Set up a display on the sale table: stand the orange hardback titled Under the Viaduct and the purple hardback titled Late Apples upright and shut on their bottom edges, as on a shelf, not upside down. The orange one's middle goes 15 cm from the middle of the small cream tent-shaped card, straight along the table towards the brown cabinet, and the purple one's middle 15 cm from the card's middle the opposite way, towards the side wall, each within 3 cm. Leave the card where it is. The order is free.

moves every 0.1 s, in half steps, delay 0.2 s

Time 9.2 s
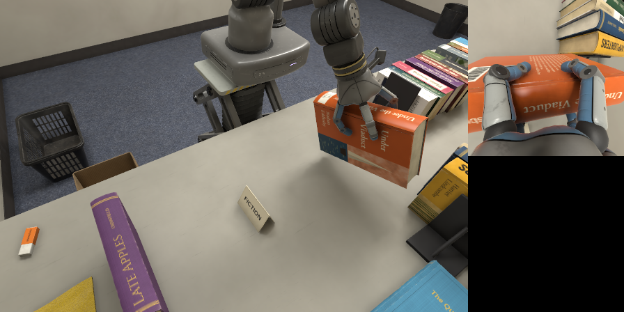C549 R573601361552582478486483403067t500461622i539500623m500542623r458500623e527506420

R450478492476492472500
R450484492472494468500
R451490493467496467500
R453496494464496468500
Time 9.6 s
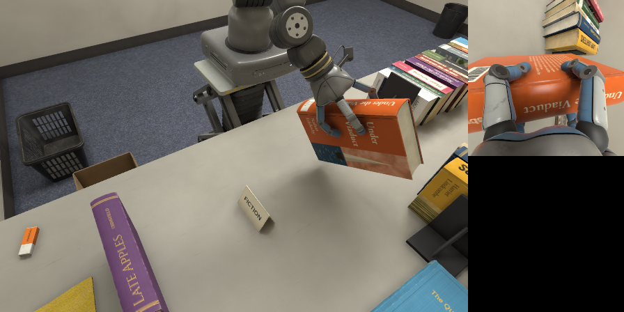C549 R563597359568566468487469406067t500461622i539500623m500542623r458500623e519505419

R454504498463498466500
R456512500464500465500
R459518502464500468500
R465522505466502469500t500531488i456501477m499454478r546501478
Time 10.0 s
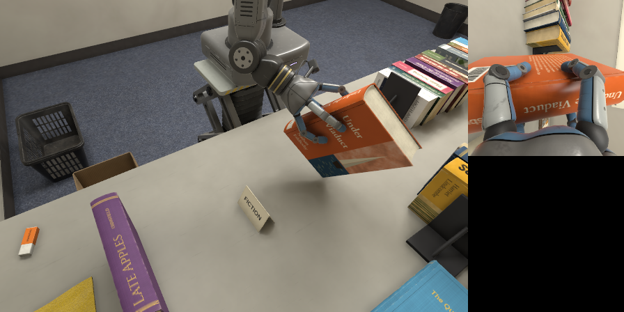C549 R553598358582537455478448417067t500461622i539500623m500541623r458500623e511511410

R468524507467504470500
R472524508471502473500
R477522509474502475500i456501477m499454478r546501478
R481518507477502478500i456501477m499454478r546501478
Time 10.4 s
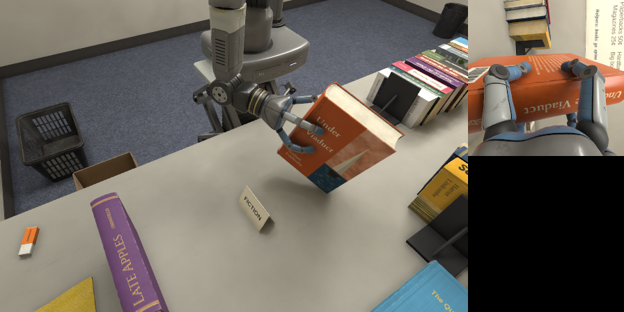C549 R546604358585507448464435433067t500461622i539500623m500541623r458500623e500529397

R484514507480502483500i456501477m499454478r546501478
R486510507483502486500i456501477m499454478r547501477
R491506508487502487500i456501477m499454478r547501477
R492502506491502489500i456501477m499454478r547501477
